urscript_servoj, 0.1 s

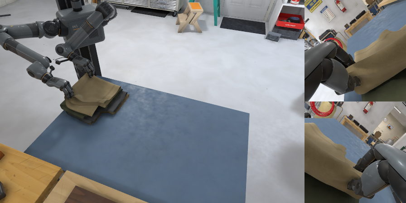R joints 33 103 -44 123 104 -13 -9, 572 -295 908, 31 22 -92, 76 52 38, 2, tips 16 32 123, 24 50 125, 6 51 126, -13 48 121. L joints 122 5 -101 103 81 -102 151, 456 -136 909, 31 21 -93, -77 -52 -38, 2, tips 13 -38 122, 24 -55 125, 6 -58 125, -13 -51 121. Torso joints 546. Base. Camera 1557 -397 1701, -59 40 -70, 56 83 0
servoj([0.5749, 1.8042, -0.7760, 2.1423, 1.8178, -0.2309, -0.1559]) # right
rq_move(249) # right
set_thumb([0.016, 0.032, 0.123]) # right
set_index([0.024, 0.050, 0.125]) # right
set_middle([0.006, 0.051, 0.126]) # right
set_ring([-0.013, 0.048, 0.121]) # right
servoj([2.1287, 0.0910, -1.7661, 1.7921, 1.4104, -1.7834, 2.6391]) # left
rq_move(249) # left
set_thumb([0.013, -0.038, 0.122]) # left
set_index([0.024, -0.055, 0.125]) # left
set_middle([0.006, -0.058, 0.125]) # left
set_ring([-0.013, -0.051, 0.121]) # left
set_torso([0.546])
set_base([0.000, 0.000, 0.0000])

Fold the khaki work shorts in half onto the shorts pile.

servoj([0.5431, 1.8078, -0.7883, 2.1460, 1.8383, -0.1823, -0.2009]) # right
rq_move(255) # right
set_thumb([0.022, 0.072, 0.103]) # right
set_index([0.022, 0.025, 0.111]) # right
set_middle([0.006, 0.035, 0.117]) # right
set_ring([-0.013, 0.047, 0.121]) # right
servoj([2.0745, 0.0542, -1.7635, 1.7751, 1.3679, -1.8219, 2.6660]) # left
rq_move(255) # left
set_thumb([0.022, -0.075, 0.102]) # left
set_index([0.022, -0.032, 0.113]) # left
set_middle([0.006, -0.043, 0.118]) # left
set_ring([-0.012, -0.045, 0.118]) # left
set_torso([0.547])
set_base([0.000, 0.000, -0.0002])
